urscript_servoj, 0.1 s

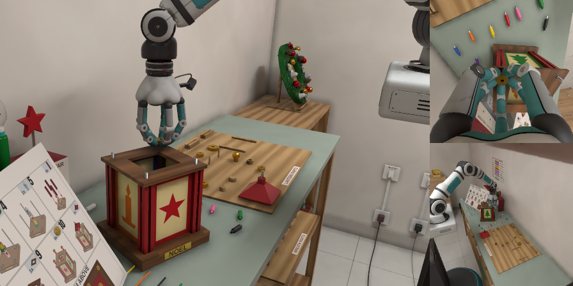R joints -29 52 77 2 52 -79, 611 314 205, -4 1 -100, -29 96 2, 19, tips 0 -17 145, 17 -7 145, 11 15 146, -11 14 145, -15 -5 144. Torso joints 830. Base. Camera 155 1086 526, 36 -87 -34, -91 -40 6
servoj([-0.5070, 0.9064, 1.3510, 0.0326, 0.9113, -1.3824])
rq_move(225)
set_thumb([0.000, -0.017, 0.145])
set_index([0.017, -0.007, 0.145])
set_middle([0.011, 0.015, 0.146])
set_ring([-0.011, 0.014, 0.145])
set_little([-0.015, -0.005, 0.144])
set_torso([0.830])
set_base([0.000, 0.000, 0.0000])

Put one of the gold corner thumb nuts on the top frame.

servoj([-0.5017, 0.8945, 1.3771, 0.0495, 0.8759, -0.9195])
rq_move(249)
set_thumb([-0.003, -0.005, 0.138])
set_index([-0.002, 0.002, 0.132])
set_middle([0.000, -0.003, 0.133])
set_ring([-0.001, -0.001, 0.135])
set_little([0.004, 0.001, 0.132])
set_base([0.000, 0.000, 0.0001])
